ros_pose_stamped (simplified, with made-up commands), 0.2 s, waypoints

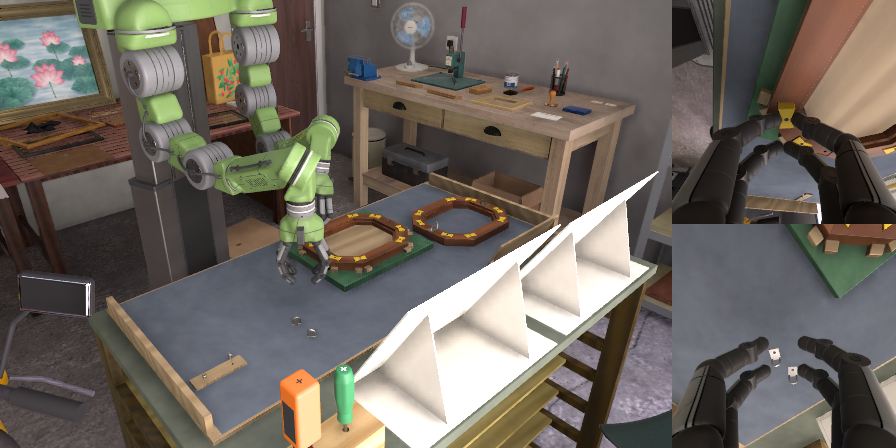R 556 -284 984, 0 0 -100, 86 52 0, 32, tips 19 -24 147, 18 23 146, -18 24 146, -18 -24 147. L 412 -45 950, 2 -34 -94, 100 3 1, 8, tips 19 15 147, 18 -10 146, -18 -7 146, -18 7 146. Base. Camera 1144 -1113 1633, -46 76 -46, 86 51 -2
right_pose: {position: {x: 0.5556, y: -0.2844, z: 0.9837}, orientation: {x: 0.492, y: 0.871, z: -0.001, w: 0.000}}
right_gripper: {position: 0.0317}
right_thumb: {thumb_x: 0.0186, thumb_y: -0.0243, thumb_z: 0.1467}
right_index: {index_x: 0.0184, index_y: 0.0235, index_z: 0.1462}
right_middle: {middle_x: -0.0184, middle_y: 0.0236, middle_z: 0.1464}
right_ring: {ring_x: -0.0184, ring_y: -0.0242, ring_z: 0.1467}
left_pose: {position: {x: 0.4118, y: -0.0446, z: 0.9501}, orientation: {x: 0.685, y: 0.707, z: -0.119, w: 0.128}}
left_gripper: {position: 0.0085}
left_thumb: {thumb_x: 0.0191, thumb_y: 0.0145, thumb_z: 0.1466}
left_index: {index_x: 0.0184, index_y: -0.0099, index_z: 0.1460}
left_middle: {middle_x: -0.0184, middle_y: -0.0074, middle_z: 0.1455}
left_ring: {ring_x: -0.0184, ring_y: 0.0073, ring_z: 0.1455}
base: {forward: 0.0000, left: 0.0000, turn_left: 0.000}

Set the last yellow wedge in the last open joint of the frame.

right_pose: {position: {x: 0.5556, y: -0.2844, z: 0.9838}, orientation: {x: 0.492, y: 0.871, z: -0.001, w: 0.000}}
right_gripper: {position: 0.0320}
right_thumb: {thumb_x: 0.0186, thumb_y: -0.0244, thumb_z: 0.1467}
right_index: {index_x: 0.0184, index_y: 0.0239, index_z: 0.1461}
right_middle: {middle_x: -0.0184, middle_y: 0.0239, middle_z: 0.1464}
right_ring: {ring_x: -0.0184, ring_y: -0.0243, ring_z: 0.1462}
left_pose: {position: {x: 0.4115, y: -0.0443, z: 0.9507}, orientation: {x: 0.685, y: 0.707, z: -0.120, w: 0.128}}
left_gripper: {position: 0.0142}
left_thumb: {thumb_x: 0.0191, thumb_y: 0.0171, thumb_z: 0.1460}
left_index: {index_x: 0.0184, index_y: -0.0145, index_z: 0.1465}
left_middle: {middle_x: -0.0184, middle_y: -0.0099, middle_z: 0.1450}
left_ring: {ring_x: -0.0184, ring_y: 0.0098, ring_z: 0.1450}
base: {forward: -0.0001, left: 0.0000, turn_left: 0.000}
